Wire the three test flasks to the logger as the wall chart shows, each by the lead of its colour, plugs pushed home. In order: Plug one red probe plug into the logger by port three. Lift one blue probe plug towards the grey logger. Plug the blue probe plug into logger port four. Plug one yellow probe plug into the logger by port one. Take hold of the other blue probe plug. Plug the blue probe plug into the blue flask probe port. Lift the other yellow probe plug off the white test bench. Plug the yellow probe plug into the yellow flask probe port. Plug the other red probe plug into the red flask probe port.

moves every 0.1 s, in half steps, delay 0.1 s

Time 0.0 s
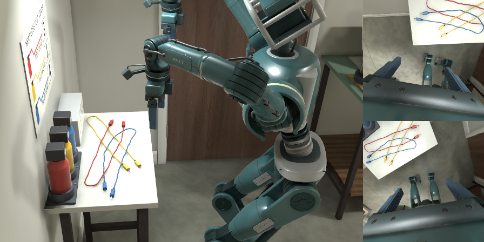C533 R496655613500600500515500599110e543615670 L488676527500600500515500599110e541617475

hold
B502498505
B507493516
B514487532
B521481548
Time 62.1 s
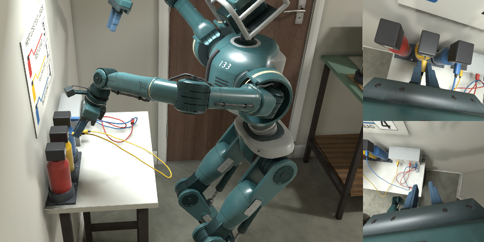C533 R438656654465592482456500590027e498641715 L424701540453588494488500599012e511641500

L474500497
L476500496
hold
L483500497
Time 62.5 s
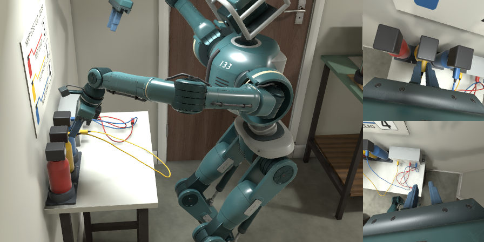C533 R438656654465592482456500590027e498641715 L421701540455589494488501599012e509643503

hold
hold
L493500499
L501500502
L503500501
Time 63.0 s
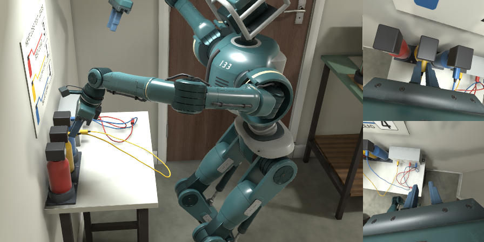C533 R438656654465592482456500590027e498641715 L421701540454589494489501599012e509643502

hold
hold
L503500501500500500515
hold
hold
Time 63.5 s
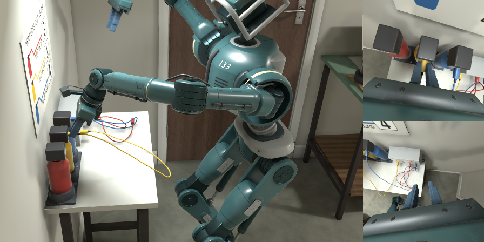C533 R438656654465592482456500590027e498641715 L421701540453588494488500599013e510642502

hold
R501504497 L503496501
R506522490500506500500 L514478502
R512544483501514502500 L531458500
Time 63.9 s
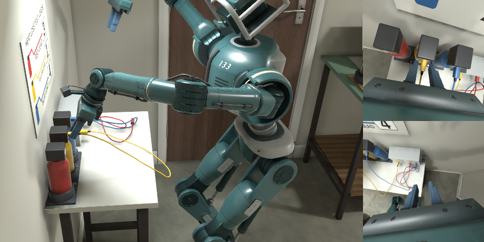C533 R438656653465592482456500590027e498641715 L421701540453588494488500599027e510642501

R514554478499524503500 L556450488502500499500
R515554477499532503500 L576452474501500497500e560466455
R515554477499536503500 L588464461e572472447
R514554480499538503500 L594476451500500496500e579486439
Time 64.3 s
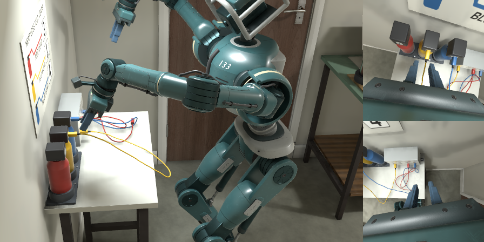C533 R441667649461591488471500596027e498643716 L432691537453588494488500599027e519636495

R514554480499538503500 L597486443502500495500e584500436
R515554477499538503500 L597492439502502495500e591508440
R516554479499538503500 L597496439500502496500
R516554479502538504500 L597496439499500494500
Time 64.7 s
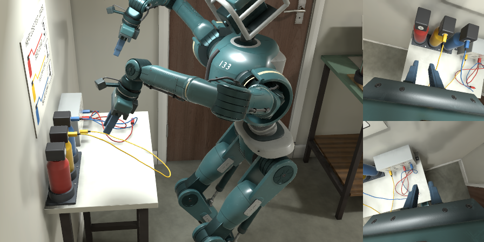C533 R444678645458591500499500600027e495642713 L453687526455589495489500599027e537635482

R516554479502538504500 L594498438
R514554480499538503500e470478461 L594498438500500496500
R517554480499538503500 L596498437502502495500
R519554480501538502500 L597498439
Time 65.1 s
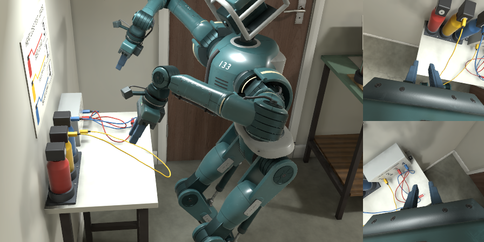C533 R447690640457590513528500596027e488638706 L473686513458590495489500599027e558642472

R516554479501538502500 L594500438499500494500
R516554479502538504500 L589500441499500494500
R517554480502538504500 L571498454
R517556480501538502500e463500438 L551498468
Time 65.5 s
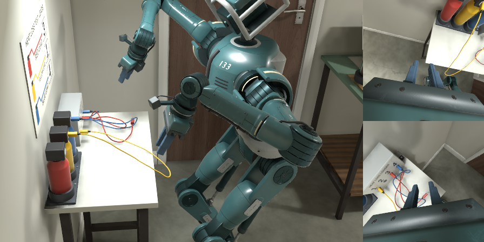C533 R451702636461589525553500585027e480635694 L493686500460592496490500599027e579657468

R517556480501538502500 L527500482
R518556482501538502500
R516556483501538502500
R516558483501536502500
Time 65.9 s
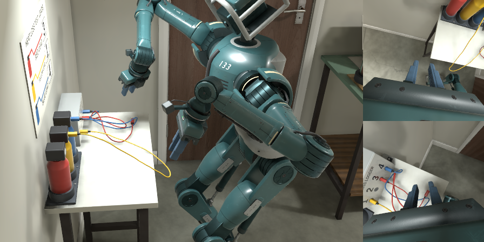C533 R454714632468588537575500566027e472637681 L500685495461592496490500599027e585663468

R516560483503536501500
R515560486503534501500
R513556489501524502500
R508548494501514502500e487524473
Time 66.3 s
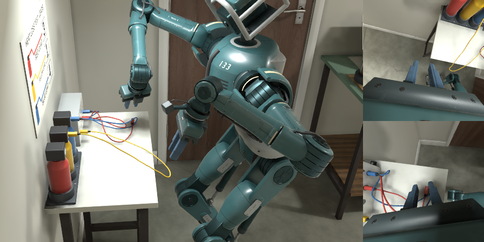C533 R458727628479587545590499544027e465644669 L500685495461592496490500599027e585663468

R503528496e493512486
R501510497e498502496
hold
hold
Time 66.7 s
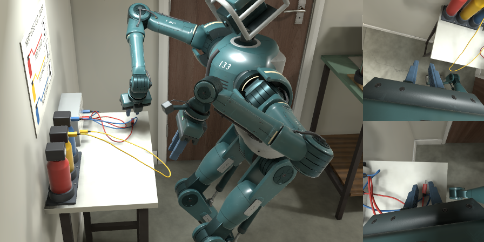C533 R459733627481586547593500538027e464647665 L500685495461592496490500599027e585663468

L500500500
hold
R499510498498500501503
R498530492497502499500
R498540492
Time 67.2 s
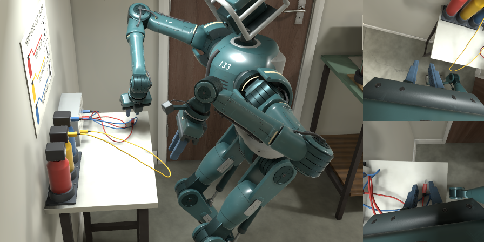C533 R459734627481586547593500538030e464648665 L500685495461592496490500599027e585663468

R500538496
R500526500
hold
hold
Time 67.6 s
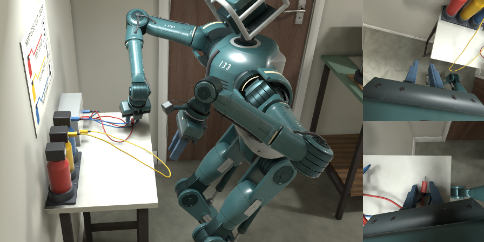C533 R458741626482587546593500537030e462653663 L500685495461592496490500599027e585663468

hold
R500500500500502500500
R500500500500506500500
hold
hold
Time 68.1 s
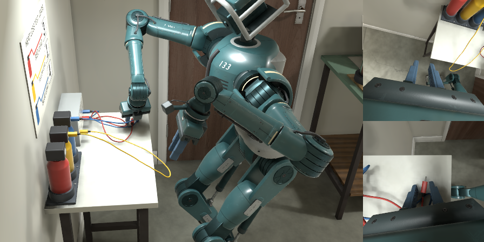C533 R458742626483587547594500535030e462653663 L500685495461592496490500599027e585663468

R500500500500500500470
hold
hold
hold
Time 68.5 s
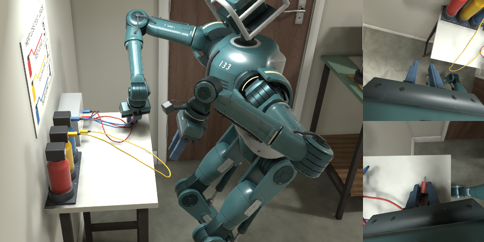C533 R458741626483587547594500534016e462653663 L500685495461592496490500599027e585663468

hold
hold
R499476498
R499450494499496503500
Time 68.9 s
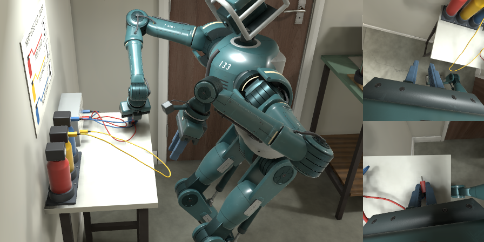C533 R458742626483587547594500534012e462653663 L500685495461592496490500599027e585663468

R501432475498490505500
R501426457497482508500
R501426439496474511500e513450467
R502430428495470512500
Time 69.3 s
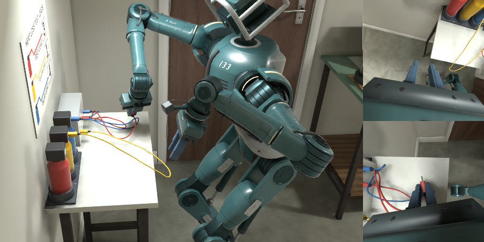C533 R458729621476587544591504541012e464645662 L500685495461592496490500599027e585663468

R504436418493466512500
R504442413493466512500
R504446409491466513500
R503450407490466512500
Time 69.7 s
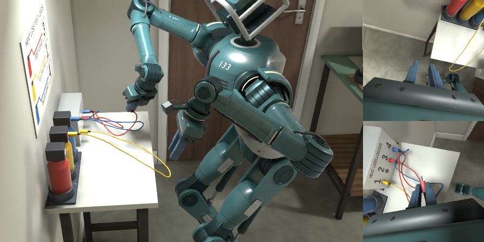C533 R459714604459585532578514561012e467637653 L500685496461592496490500599027e585663468

R500454404488466512500
R496458402488466512500
R494464398487466511500e513484458
R490468398487466509500
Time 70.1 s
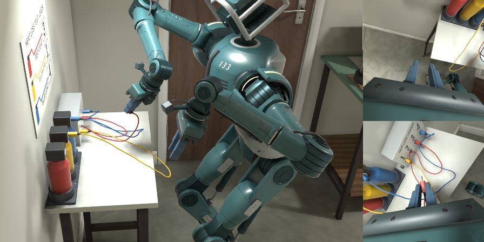C533 R459704584446583514558525577012e469632643 L500685495461592496490500599027e585663468

R485474396486466507500
R482480395486466507500
R477486395486464507500
R473492395484464508500
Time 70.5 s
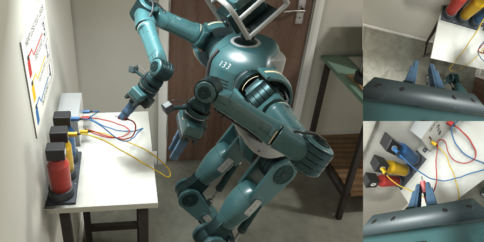C533 R457699561440580492536536586012e471632635 L500685495461592496490500599027e585663468

R468498395483464506500
R468500398484466503500
R462502400483466502500
R459506402483466502500
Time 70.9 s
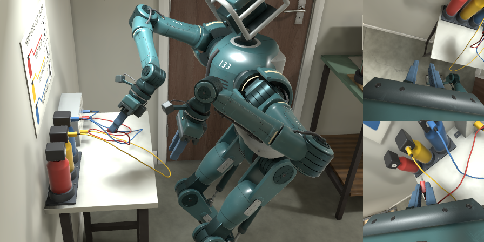C533 R451697539442575468512546588012e470638629 L500685495461592496490500599027e585663468

R450510411486468503500
R443512421487472502500
R447512446491482500500
R455512473
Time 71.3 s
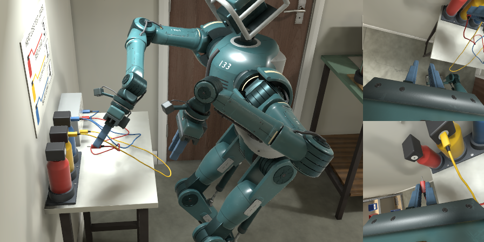C533 R441698520451570448491555583012e470648622 L500685495461592496490500599027e585663468

R473510491497498499500
hold
hold
hold
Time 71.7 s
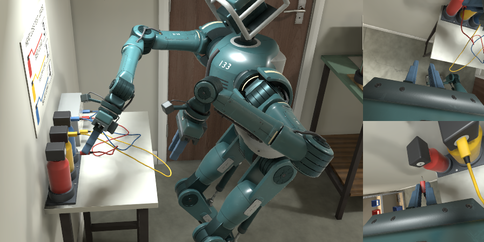C533 R434700516453569445489557581012e470652620 L500685495461592496490500599027e585663468

R491498504
R483496506
R478494506498502501500
R478496504
